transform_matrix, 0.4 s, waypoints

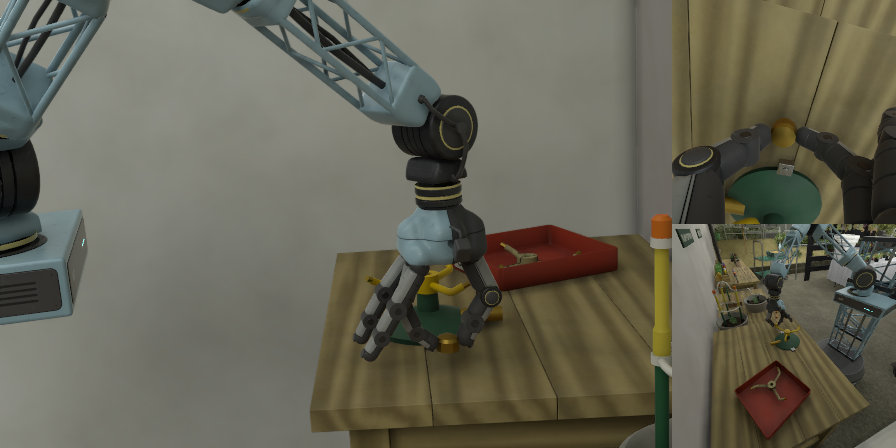R 655 -208 44, 1 1 -100, -100 8 -1, 24, tips 0 -25 175, 30 108 170, 0 22 177, -30 110 168. Camera 308 -1335 466, 18 96 -22, 98 -20 -8
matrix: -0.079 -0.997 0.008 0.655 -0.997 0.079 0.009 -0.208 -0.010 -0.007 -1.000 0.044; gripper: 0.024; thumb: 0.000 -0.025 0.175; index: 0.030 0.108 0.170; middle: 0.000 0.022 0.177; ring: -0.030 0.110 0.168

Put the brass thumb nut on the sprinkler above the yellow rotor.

matrix: -0.044 -0.999 0.010 0.656 -0.999 0.044 0.008 -0.198 -0.009 -0.009 -1.000 0.131; gripper: 0.009; thumb: 0.000 -0.011 0.171; middle: 0.000 0.001 0.169; ring: -0.030 0.099 0.175
